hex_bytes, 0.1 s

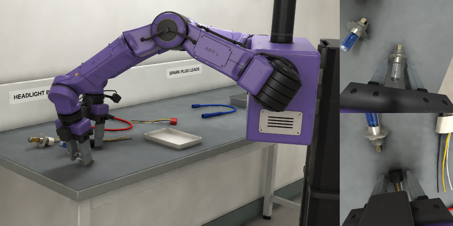R -225 538 1719, -2 100 -3, -78 0 62, 48. L -231 529 1529, 17 96 24, 82 0 -57, 39. Base. Camera 557, 1 25 97, 100 -4 0

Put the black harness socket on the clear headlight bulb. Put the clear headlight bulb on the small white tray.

8008008008008008007C380080080080080080096A800800800
